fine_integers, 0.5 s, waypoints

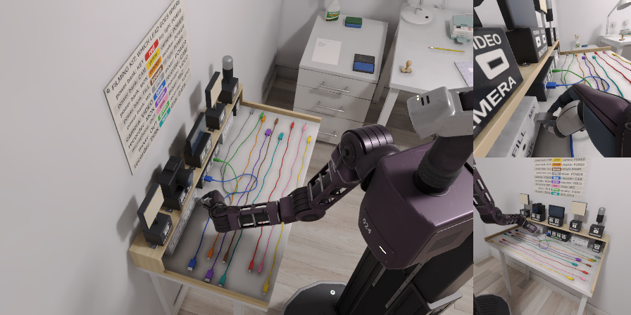R 386 -484 825, 52 -52 -68, -75 -66 -6, 3, tips 10 29 104, 13 52 105, 5 38 52, -9 36 48, -17 32 46. Base. Camera 555 289 2048, -22 -58 -78, -93 36 0
38634,-48350,82460,23962,-11257,10892,279,976,2924,10366,1308,5153,10506,535,3775,5241,-894,3607,4766,-1712,3233,4561,0,0,0

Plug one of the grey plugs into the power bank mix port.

38401,-48251,82298,23959,-11240,10909,0,1554,4983,9518,1709,3062,9589,529,3781,5318,-912,3621,4716,-1634,3235,4600,11,-5,0
